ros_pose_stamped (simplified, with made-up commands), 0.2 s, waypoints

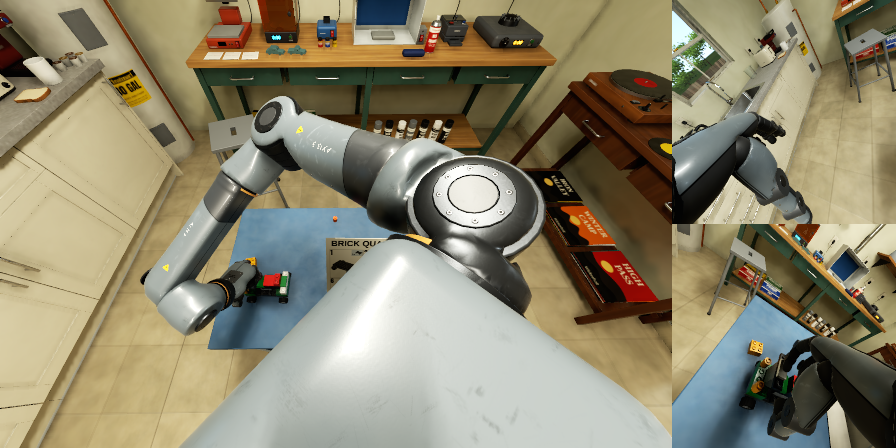R 400 -14 108, -5 2 -100, 52 -85 -4, 24, tips 17 19 107, 26 74 109, 6 44 75, -13 40 67. L 432 471 414, 1 0 -100, -100 0 -1, 96, tips 17 13 122, 29 -106 123, 6 -107 125, -18 -107 121. Base. Head -46 58. Camera 96 -50 720, 37 -39 -84, -72 -69 0
right_pose: {position: {x: 0.3996, y: -0.0139, z: 0.1078}, orientation: {x: -0.963, y: -0.269, z: 0.020, w: 0.015}}
right_gripper: {position: 0.0238}
right_thumb: {thumb_x: 0.0175, thumb_y: 0.0185, thumb_z: 0.1072}
right_index: {index_x: 0.0264, index_y: 0.0739, index_z: 0.1092}
right_middle: {middle_x: 0.0056, middle_y: 0.0437, middle_z: 0.0747}
right_ring: {ring_x: -0.0131, ring_y: 0.0402, ring_z: 0.0668}
left_pose: {position: {x: 0.4319, y: 0.4711, z: 0.4138}, orientation: {x: -0.706, y: 0.708, z: -0.004, w: 0.004}}
left_gripper: {position: 0.0960}
left_thumb: {thumb_x: 0.0169, thumb_y: 0.0127, thumb_z: 0.1220}
left_index: {index_x: 0.0291, index_y: -0.1060, index_z: 0.1235}
left_middle: {middle_x: 0.0056, middle_y: -0.1069, middle_z: 0.1246}
left_ring: {ring_x: -0.0180, ring_y: -0.1070, ring_z: 0.1210}
base: {forward: 0.0000, left: 0.0000, turn_left: 0.000}
head: {pan: -0.810, tilt: 1.007}

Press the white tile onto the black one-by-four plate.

right_pose: {position: {x: 0.3989, y: -0.0142, z: 0.1041}, orientation: {x: -0.962, y: -0.270, z: 0.026, w: 0.021}}
right_gripper: {position: 0.0257}
right_thumb: {thumb_x: 0.0176, thumb_y: 0.0186, thumb_z: 0.1072}
right_index: {index_x: 0.0264, index_y: 0.0787, index_z: 0.1127}
right_middle: {middle_x: 0.0056, middle_y: 0.0437, middle_z: 0.0749}
right_ring: {ring_x: -0.0132, ring_y: 0.0404, ring_z: 0.0660}
left_pose: {position: {x: 0.4332, y: 0.4710, z: 0.4134}, orientation: {x: -0.706, y: 0.708, z: -0.003, w: 0.003}}
base: {forward: 0.0001, left: 0.0000, turn_left: 0.000}
